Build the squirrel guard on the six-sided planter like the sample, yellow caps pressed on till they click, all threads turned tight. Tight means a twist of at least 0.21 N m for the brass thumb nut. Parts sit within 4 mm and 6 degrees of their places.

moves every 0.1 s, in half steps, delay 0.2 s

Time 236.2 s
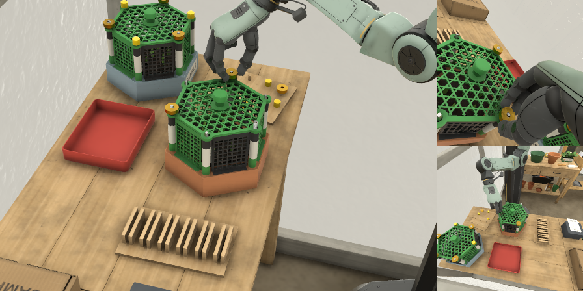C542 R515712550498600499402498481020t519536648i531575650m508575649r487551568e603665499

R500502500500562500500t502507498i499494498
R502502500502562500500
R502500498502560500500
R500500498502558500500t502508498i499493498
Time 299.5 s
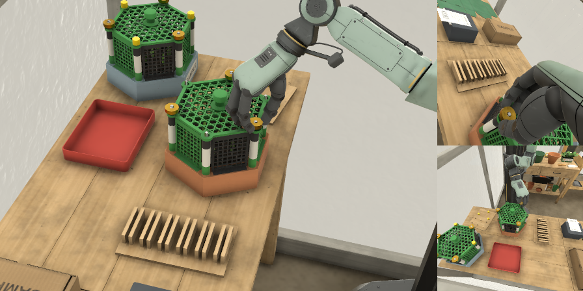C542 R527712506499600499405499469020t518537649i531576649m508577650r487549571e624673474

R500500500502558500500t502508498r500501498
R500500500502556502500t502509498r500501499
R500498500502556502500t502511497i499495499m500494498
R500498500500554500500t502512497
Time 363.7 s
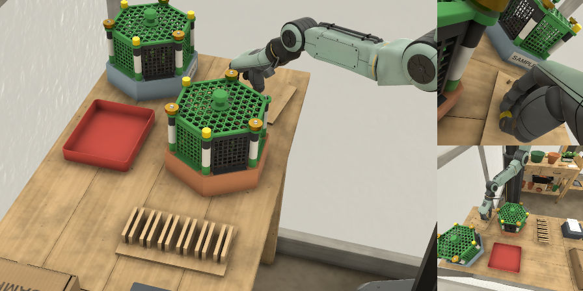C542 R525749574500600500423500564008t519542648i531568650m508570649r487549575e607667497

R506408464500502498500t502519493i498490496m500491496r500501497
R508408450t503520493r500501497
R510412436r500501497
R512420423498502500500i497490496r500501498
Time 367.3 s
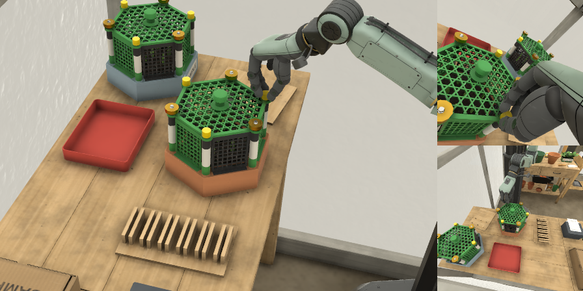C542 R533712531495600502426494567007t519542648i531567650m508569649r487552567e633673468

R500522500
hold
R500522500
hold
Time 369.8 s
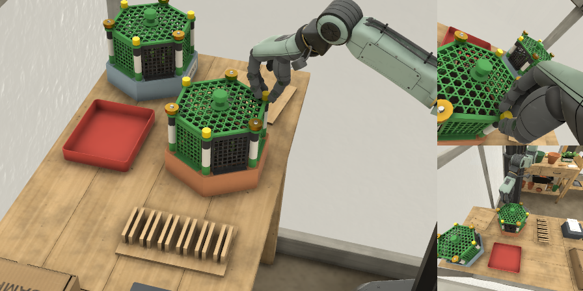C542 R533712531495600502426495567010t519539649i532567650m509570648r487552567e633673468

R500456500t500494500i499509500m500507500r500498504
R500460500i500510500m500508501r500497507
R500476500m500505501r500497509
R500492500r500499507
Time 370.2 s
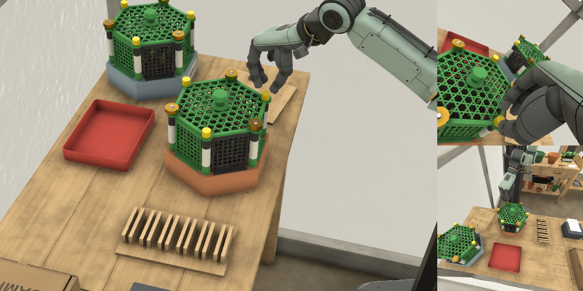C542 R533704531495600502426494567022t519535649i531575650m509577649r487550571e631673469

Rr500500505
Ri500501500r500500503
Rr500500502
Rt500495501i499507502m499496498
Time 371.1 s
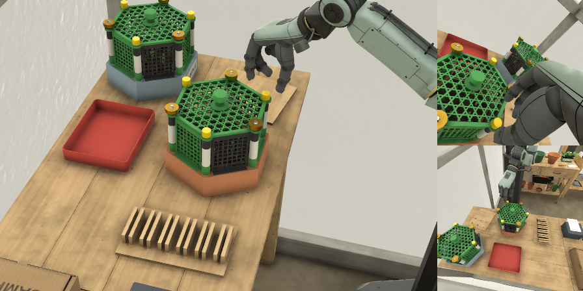C542 R533703531495600502426495567045t519516651i528601654m507559630r487549579e631674469

Rm501500494
Rm500501495
Ri499501500
hold
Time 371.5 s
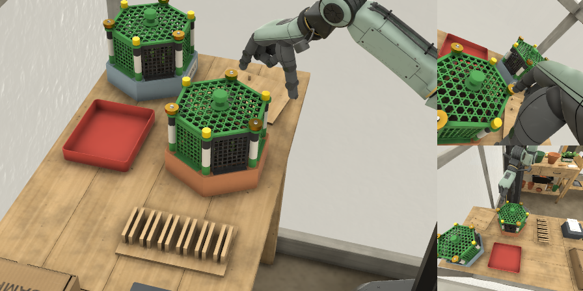C542 R533703531495600502426495567081t519487648i520624649m508551594r487549579e631674469

hold
hold
R500474500500488500500t500507502i500492502
R498444498500476500500t500511501i500489501
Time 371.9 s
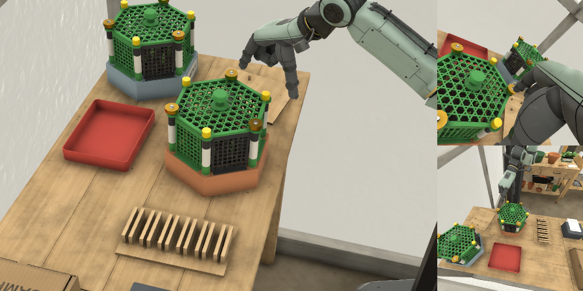C542 R533703531495600502426495567083t519487647i520625648m508552590r487549579e631674469

R496416488500462498500t500513501i500487501
R492404475500450498500t500511500i500490500
R483418448500444498500t500509500i500490500
R477450421499442496500t500510500i500490500
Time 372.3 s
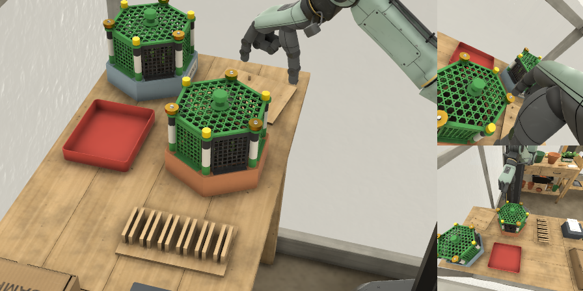C542 R533692529495600502416495553066t519498649i520613650m508552590r487549579e627673472

R475502411499442496500t500511500i500489500
R476548419499442496500t500510500i500489500
R484584442498444498500t500510500i500489500
R491600469498446498500t500509500i500489500
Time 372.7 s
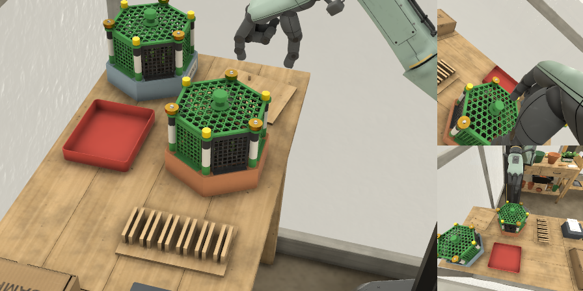C542 R529681515497600501401497513047t519510649i520601650m508552590r487549579e621673476

R496590488498460500500t500509500i500495500
R499570496498474500500t500503500i500495500
R502538498500488500500t500505499i500493499m500501499
R500512498t500500499i499499500m500501500
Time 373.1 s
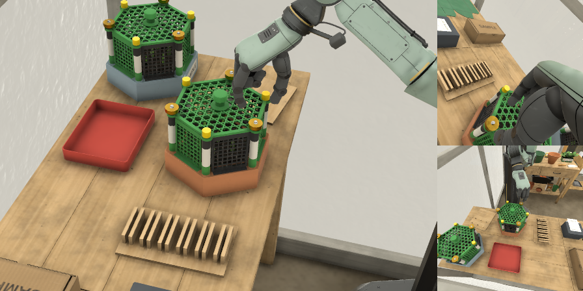C542 R526700506498600500403498475029t519522649i520588650m508552590r487549579e623673475

Rt500503500i499500500
Rt501506499i501494499m500500499r500500499
Rt500500501i500499500m500500501r500500501
Rt500501500i500499500m500500501
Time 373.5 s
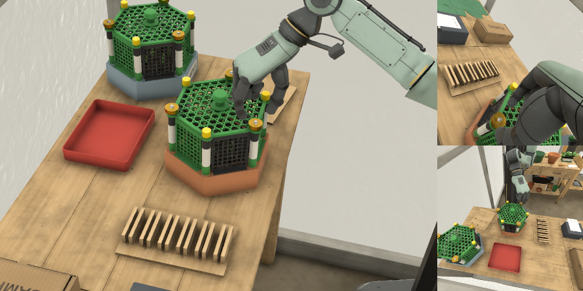C542 R526705506498600500405498470025t519525648i519586650m508553589r487549579e623673475

Rt500498501i499503501r500500501
hold
hold
hold
R500512500500508500500
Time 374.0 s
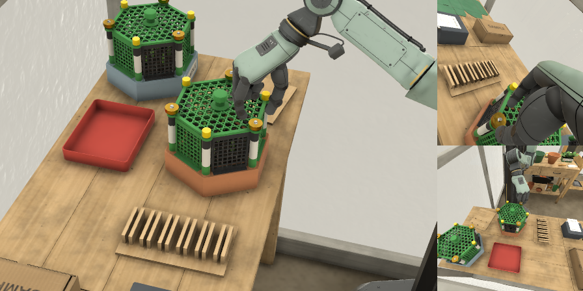C542 R526705506498600500405498470024t520526649i520586650m508552589r487549580e623673475

R500524500500516500500
R500530500500518500500
R500526500500518500500
R500516500
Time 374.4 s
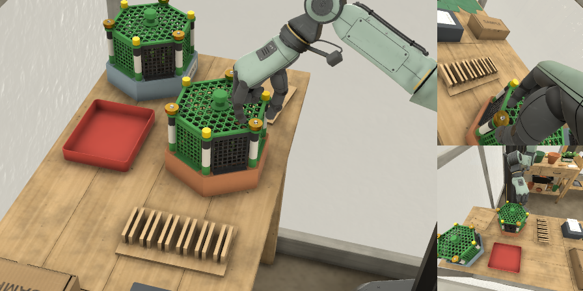C542 R526709506499600499403499477024t520526649i520586650m508552589r487549580e625673473

R500504500
hold
hold
R500500500t500505500i501495500
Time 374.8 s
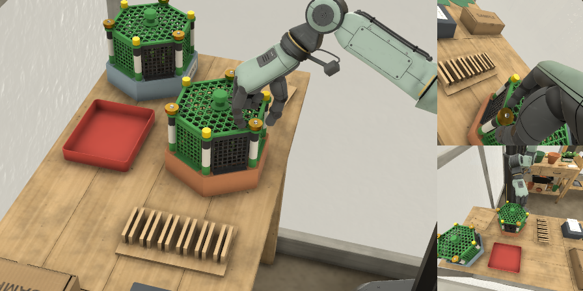C542 R526712506499600499401499483024t520526649i520586650m508552589r487549580e627673472

R500502500t500509500i501491500
Rt500512500i501489500
Rt500506500i501493500
Rt500504499i501495499
R500500500500502500500t501512496i502486496m500500497r500500497
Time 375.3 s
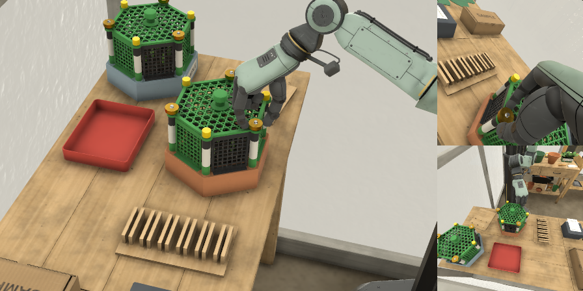C542 R526712506499600500401499483013t520533649i520579651m508552590r487549580e627673472

R500500500500514500500t502520494i503479493m500500496r500500496
R500500500500526500500
R502500500500538502500t501522493i503478493m500500496r500500496
R502500500500548502500t502523493i503478493m500500496
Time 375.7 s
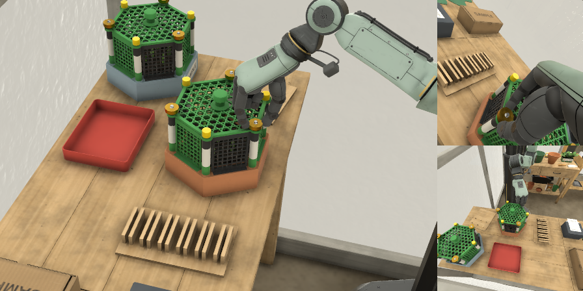C542 R526712506499600500401499488011t520534649i521577650m508553587r487549577e628673471

R502498500500552500500t504523493m500500496r500500497
R500498500500552500500t507522493m500500496r500501497
R500500502502550500500
R502500500502550500500t508521494i503480493m500500496r500501497
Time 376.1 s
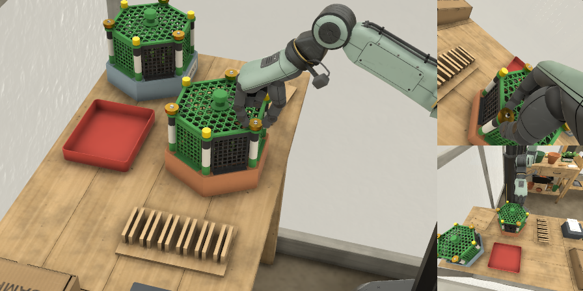C542 R526712506498600500402498522010t516536648i521576650m508553582r487549573e634673468

R502498500500550500500t508520495i503481494r500501497
R500500500500552500500m500501497r500501497
R500500498500554500500
R502500498500556500500t508519495i502483495m500501498r500501499
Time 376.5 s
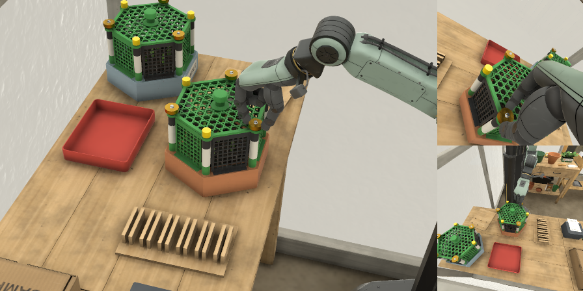C542 R526712506498600501418498557010t516535648i521576650m508553578r487550570e635673468

R502500498500562498500t509518495
R500500498500566498500i502484495
R500500498500562498500t510517496i502484495
R500500498500554498500t510516496i501485495
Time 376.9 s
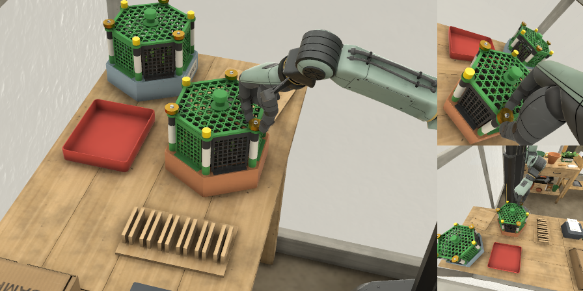C542 R526712506499600502450498586011t516535648i521576651m508554576r487551568e630673470

R500500500500540498500t511516496
R502500500498528498500
R502500498498516500500
Rt511519495i502484495
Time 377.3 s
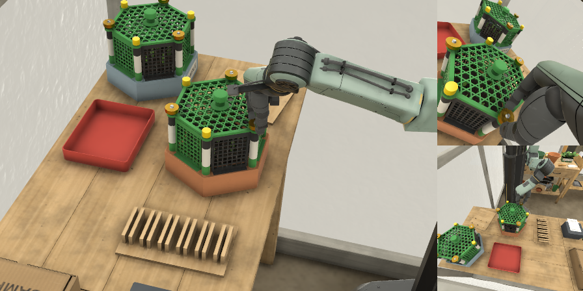C542 R526712506500600502487498599011t515535649i521576650m508554575r487551568e619673470

Ri502483495
Rt510519494
R498502500500500500500
hold
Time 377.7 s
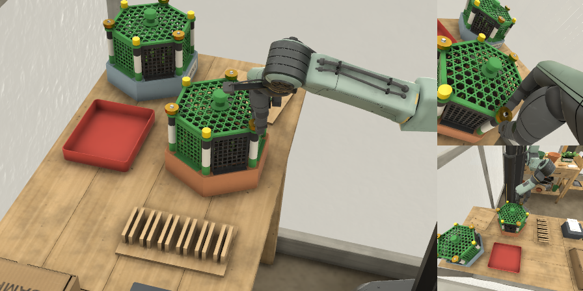C542 R527712506500600502494498600010t518536649i521576650m508554575r487551568e617673470

R496500499
hold
Rt507515496i502485495
R492500499500498500500t503506499i501494499
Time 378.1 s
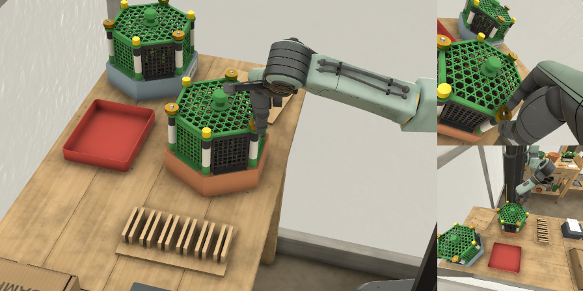C542 R528712506500600502494498600009t519536648i521576650m508554575r487551568e618673470

R490498500500496500500t500499500i500501500
R490498500498484500500
R494498499498468500500
R498498498500454502500t502500500i500499500
R500498500500448502500t502499500i500500499
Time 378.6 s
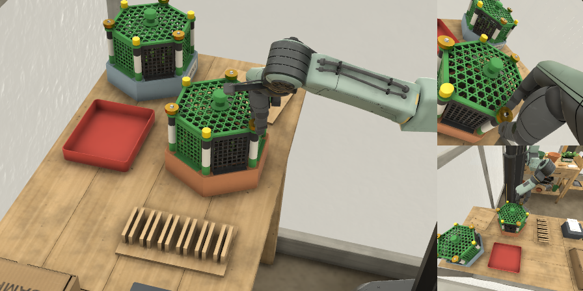C542 R527712506500600502489498599013t517534648i520579651m508554575r487551568e618673470

R502498500500450500500t501495500i499505499m500500502r500499502
R502500500500452500500t501491500i499508499m500499506r500498506
R500500500500454502500t500494500m500497509r500497508
R500500500500460502500i499503500m500498509r500498508
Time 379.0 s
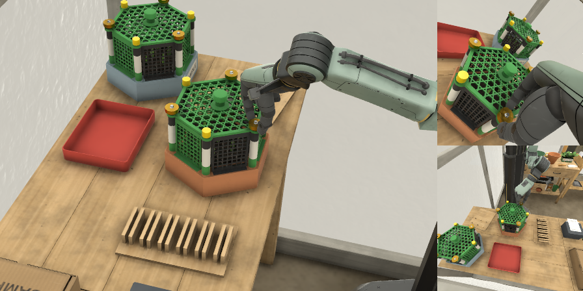C542 R527712506500600502454499589016t519532649i520580650m508554576r487551568e628673470

R500500500500474502500m500500507r500499506
Ri500499500
Rm500500503
Rm500500502
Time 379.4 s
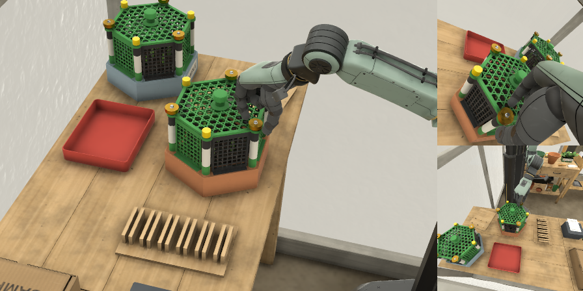C542 R526712506499600502430498572024t519526649i519587650m508552586r487548578e634673469

hold
Rr500500501
R502500502
R502502502
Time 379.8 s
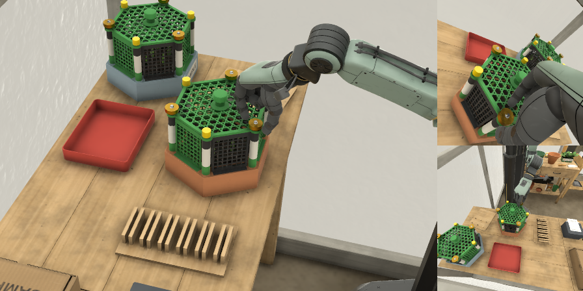C542 R526712506498600502430498571024t519526649i519587650m508552589r487548579e634673469

hold
hold
hold
R500500500500496498500t500502500i500498500
R500502500500494500500t500506500i501494500
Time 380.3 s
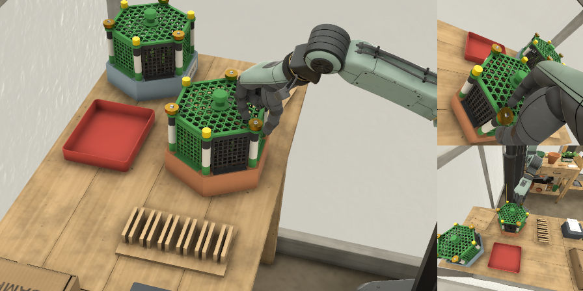C542 R527712506498600501430498572024t519526649i519586650m508552589r487548580e634673469

Rt500509500i501491500
Rt500511500i501489500
Rt500502500i500498500
Rt501508498i501492498m500500498r500501498
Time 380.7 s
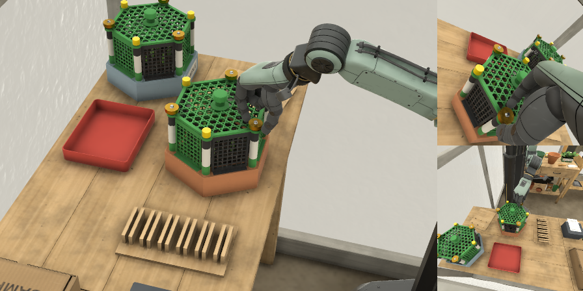C542 R526712506498600501428498570016t519531649i520581650m508552589r487548580e634673469

R500500500500510498500t502517494i503483494m500500496r500500496
R500500500500524500500t502522493i504478493
R500498498500542500500m500500496r500500496
R500498498500558500500t502522493i503478493m500500496r500500497
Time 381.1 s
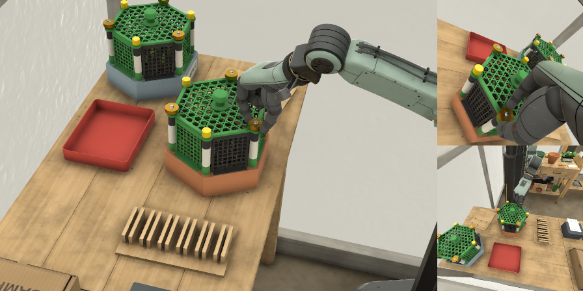C542 R527712506499600501431498572011t520535648i521578650m508552587r487549578e634673469

R500498500500560500500t504521494m500500496r500500497
R502498500500554498500t507522494m500500496r500501497
R502498500500542498500t509522494m500500496r500501497
R502498498500530498500
